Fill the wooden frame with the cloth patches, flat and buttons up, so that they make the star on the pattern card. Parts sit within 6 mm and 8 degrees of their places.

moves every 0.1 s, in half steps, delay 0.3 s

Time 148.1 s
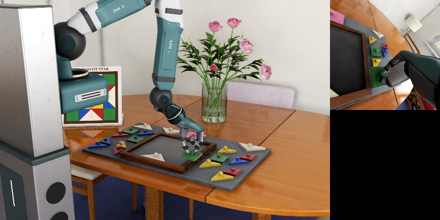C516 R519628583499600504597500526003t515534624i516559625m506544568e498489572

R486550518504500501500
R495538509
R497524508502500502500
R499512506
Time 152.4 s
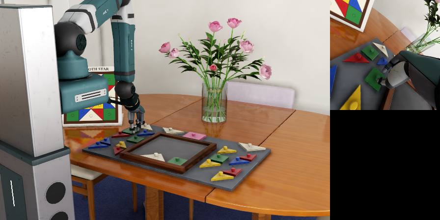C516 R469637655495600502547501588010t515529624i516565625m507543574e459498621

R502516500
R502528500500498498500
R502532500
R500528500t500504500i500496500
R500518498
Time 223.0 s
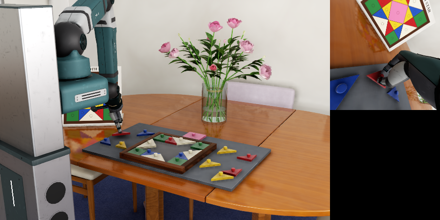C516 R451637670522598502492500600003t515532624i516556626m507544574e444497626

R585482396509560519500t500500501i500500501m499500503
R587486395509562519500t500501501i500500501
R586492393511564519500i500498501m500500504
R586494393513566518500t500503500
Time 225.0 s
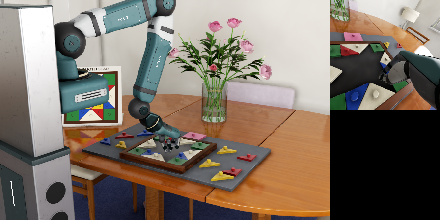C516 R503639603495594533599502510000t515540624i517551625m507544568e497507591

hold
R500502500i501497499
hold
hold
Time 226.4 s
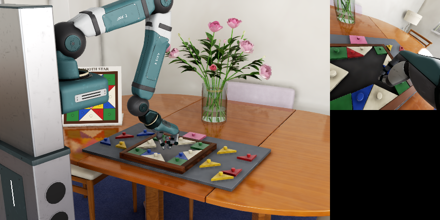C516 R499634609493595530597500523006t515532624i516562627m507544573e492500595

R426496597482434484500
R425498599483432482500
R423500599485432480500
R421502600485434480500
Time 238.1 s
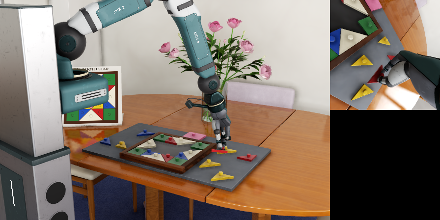C516 R548626586504587451540544581003t515532624i516558626m507543569e498490575

R453504555481408537500
R455510553483406541500
R456514550488408542500
R458516548490410546500
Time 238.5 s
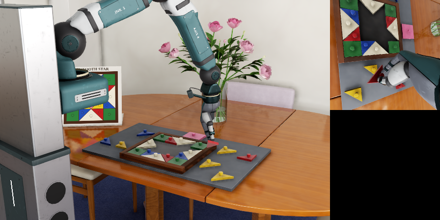C516 R541624596517580443482560578003t515532624i516558626m507543570e496493583

R458518548494412547500
R460516550497414551500
R462516550501416554500
R464522547503422554500
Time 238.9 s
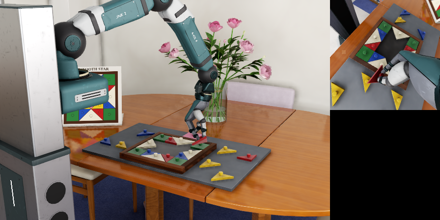C516 R531626608529583453419547533003t515532624i516558626m507543570e494504596

R467530543505434550500
R478542529503458536500
R490550514502480518500
R500540498
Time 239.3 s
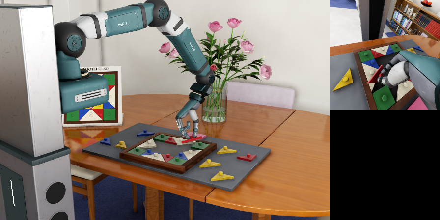C516 R522630619518593469403513480003t515532624i516558626m507543570e491520605

R505524489
R504514487502502500500
R503512490
R503510495
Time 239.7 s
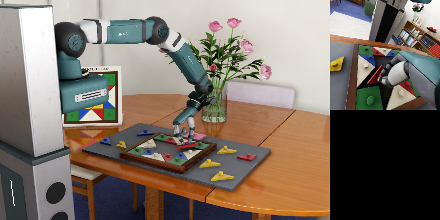C516 R520638621511596473406501466003t515532624i516558626m507543570e491530605

hold
R500504500
R500504500
hold
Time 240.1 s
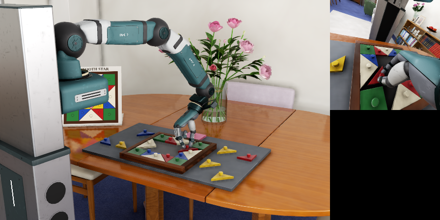C516 R521640620510596473406501467003t515532624i516558626m507543570e492531605

hold
R504502499
R508502499502498502500
R516502498
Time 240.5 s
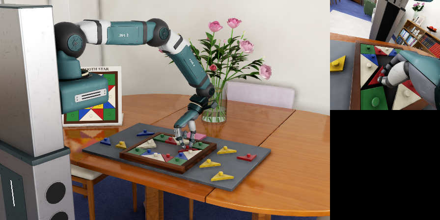C516 R521640620510596473406501467004t515532624i516558626m507543570e492531605

R522502497504500501500
R520502499
R514502500502500502500t500502499i500498499
R508502501t500501500i500499500
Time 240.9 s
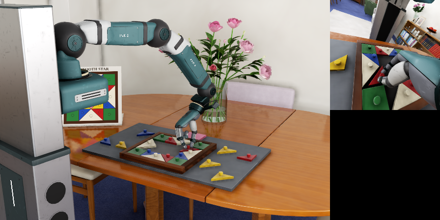C516 R523640619510596475406501466003t515532624i516558626m507543570e493532603

R504504499t500499500i500501500
Rt500497500i500503500
Rt500495500i499505500
hold
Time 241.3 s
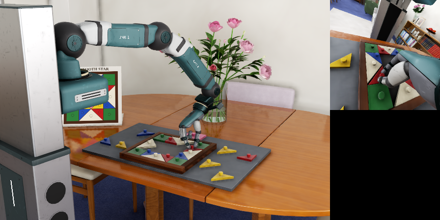C516 R526640619509597476406500466004t515532624i516559626m507543570e494534602

Rt500499500
Ri500503500
hold
hold
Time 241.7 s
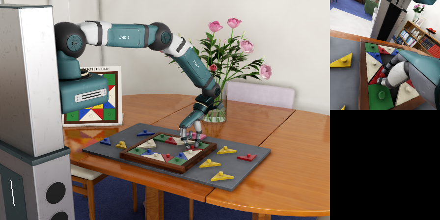C516 R526640619509597476406500466010t515528624i515564626m507543570e494534602

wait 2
R506482499499506494500i499501500
R512462498498516486500
R527456492496536468500i499502500m500500502
R541466488494556454500i500501500
R551476487495570448500m500500502
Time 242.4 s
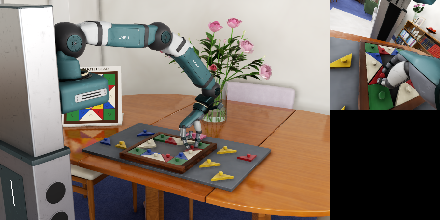C516 R526637619511596476405503469011t515528624i515565626m507543570e494528602

R555484487499578448500m500500502
R557490486501580449500m500500502
R557494486506582453500
R557496486510584456500m499500501
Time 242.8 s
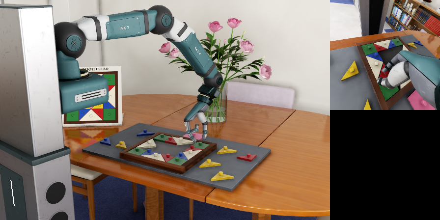C516 R536630616528589463406533508011t515528624i515566626m507543572e496515598

R559498486512586458500
R561498486517586461500
R560502484521586465500
R558502484526586466500
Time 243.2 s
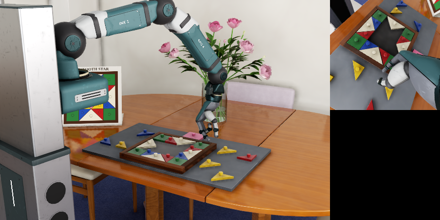C516 R547628613530580448443558558011t515528624i515566626m506543574e498509592

R558506482530584468500
R558506482534584469500
R558508480538582471500
R558512480543580472500
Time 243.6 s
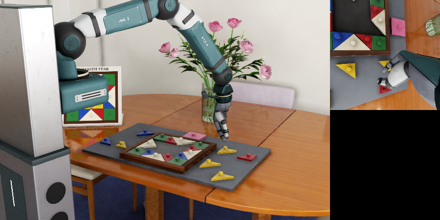C516 R559629609516583446504554584011t515528624i515566626m506543574e500505585

R556516478545576476500
R548520479541566478500
R538524483536552483500
R525528489525532489500
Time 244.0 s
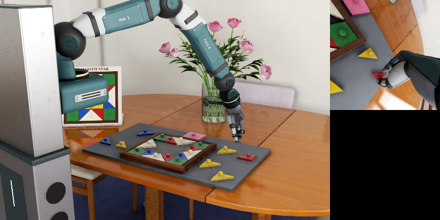C516 R571630606507593465561524576011t515528624i515566626m506543574e503506579

R511530494513516492500
R504520497
hold
hold
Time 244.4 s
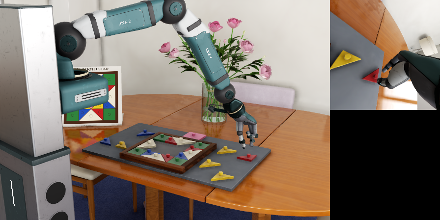C516 R578635604508598484584502555011t515528624i515566626m506543574e505511577

hold
R502518500
R502532500
R502536500
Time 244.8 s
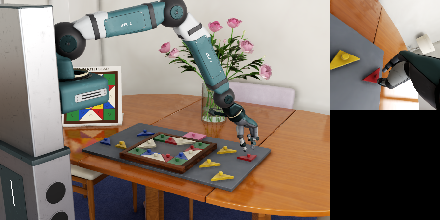C516 R578636603509598485584500554011t515528624i515566626m506543574e505512577

R502528500498498500500t500504500i500494500
R500518500
R500508500500500500500t501504500i501493499
Rt500504500i501493499
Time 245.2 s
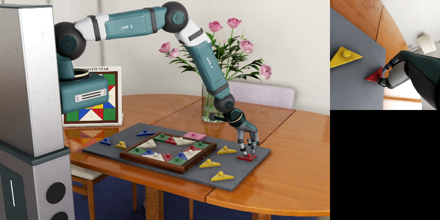C516 R579642603509598484584501554010t515529624i515565626m506543574e507517577

R498504500t500499500i501494500
Rt500501499i500498499
Rt501506498i501495498m500500498
R500500500m501500497
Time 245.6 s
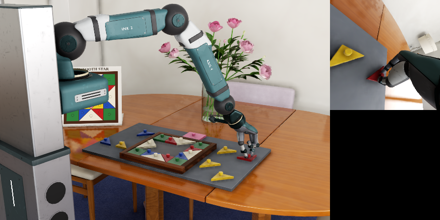C516 R579643603509598484584501554004t515532624i516559626m506543574e507518577

R496478501t501505499i501497499
R486456502502500500500i500497499m500500497
R453444508504504501500t500503499i500497499m500500497
R415448516509506505500i500497499
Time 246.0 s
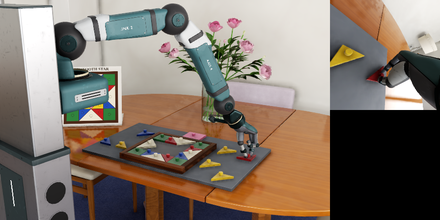C516 R578641603509598484584501554003t515532624i516558625m507543571e506516577

R388462519511506507500t500502500
R375476519513506506500i500498500
R372488521513506506500
R372494521513504508500t501503499m500500501
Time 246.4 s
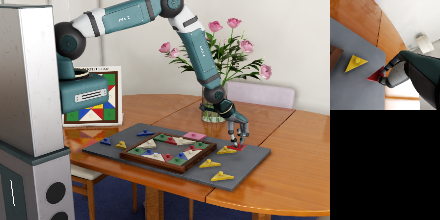C516 R563631606507599490586500552004t515532624i516558625m507543569e501500579

R370496524511502509500
R370498524513502508500
R368502524513500508500
R368504524511498509500
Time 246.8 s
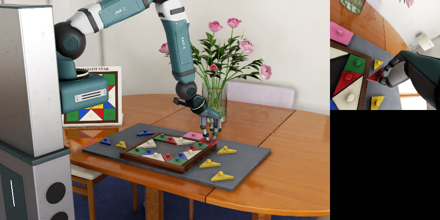C516 R537628611502600499587499549004t515532624i516559626m507543569e494491585

R370508526512496511500
R372514525512494511500
R380524522509492509500
R396536520509492509500
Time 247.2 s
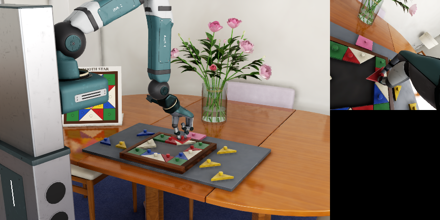C516 R510628615497600508587499550004t515532624i516559626m507543569e487489593

R431546515
R467550509503498504500
R487538508503500504500
R491520509
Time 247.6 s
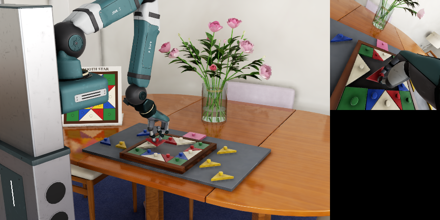C516 R489634619491599513584500554004t515532624i516559626m507543569e483497604

R493510509502502502500
R495510507502502502500
R499508504t500502500m500500501
R500506502
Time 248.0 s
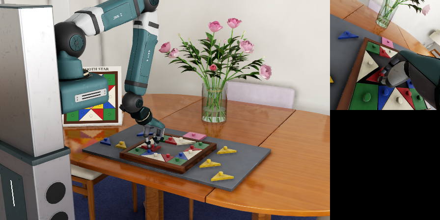C516 R487639621489598515585501553004t515532624i516559626m507543569e483503607

hold
hold
hold
R496504501
R490504501502500502500
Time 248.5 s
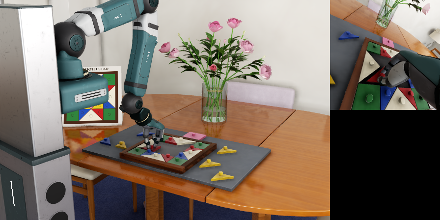C516 R487640621489598515585501553004t515532624i516558626m507543570e483504608

R484504502503502504500
R478504503505500503500
R478504503
R484504502502500502500t500501500
R490504501i500499500
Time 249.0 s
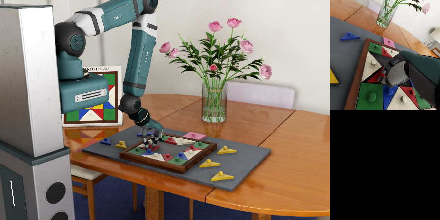C516 R484640622488598517585502552004t515532624i516559626m507543570e482504609

Rt500499500i500501500
Rt500496500i499503500
Rt500494500i499505500
Rt500497500
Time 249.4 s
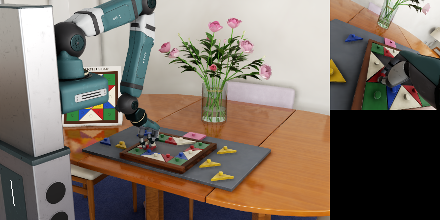C516 R482640622487597518585502552004t515532624i516559626m507543570e481505611

hold
R500504500500500500500i499504500
Ri499504500
Ri499505500
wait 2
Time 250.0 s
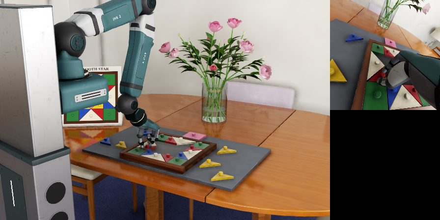C516 R482640622487597518585502553010t515528624i515563625m507544570e481505611

hold
R493480505500496500500
R480458515500490500500
R448456535498476498500i500501500m500500501
R415470556495460497500i500499500m500500502
R394484569495450495500
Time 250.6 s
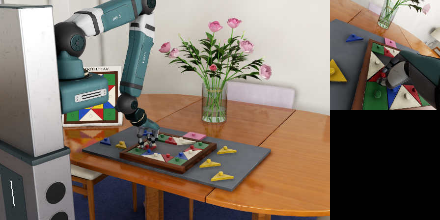C516 R481637623487597518584501554012t515528624i515566626m507544570e478500611

R385492574495448495500m499500502
R383500576497448494500m499500502
R383506576497450494500
R394514567497458496500i500499500m500500501
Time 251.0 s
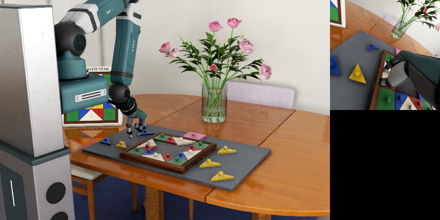C516 R464631634486598511566501575012t515528624i515566626m507543572e460494619

R412520554497466496500
R444526534500478498500
R470528516
R489520506
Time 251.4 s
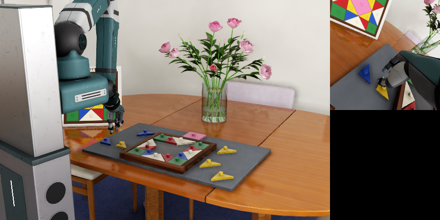C516 R443633647487599504538501592011t515528624i515566626m506543574e442494625

hold
R498502500500500500500
R498502500
R500504500
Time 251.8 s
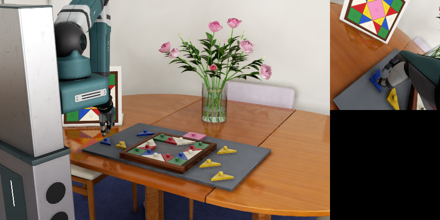C516 R437637651488599503532501595011t515528624i515565626m506543574e439498627

R500516500
R500528498
R498532498
R500528498t501505500i501494500
R500518500
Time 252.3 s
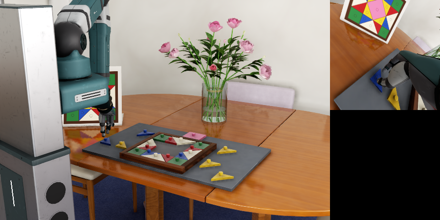C516 R437638651488599503531501595011t515528624i515565626m506543574e439501628

R500510500t500505500i500494500
Rt500504500i501494500
Rt499500500i500498500
Rt500504499i501494498m500500499
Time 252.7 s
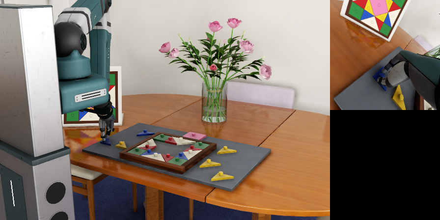C516 R437643651488599503531501595005t515532624i516561626m506543574e439505630

Rt501506498i501493497m500500497
hold
Rt501508498i501493498m500500497
R502488500500502500500t501506499i501494499m500500497
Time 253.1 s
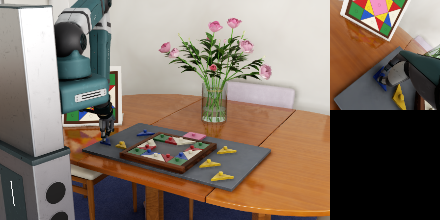C516 R437643650488599503531501595003t515533625i516558626m506543573e439505630

R506462499498506502500t500505499m500500497
R520444497492522513500i500495499m500500497
R541442492481550527500t500504499
R559450488473572538500m500501500
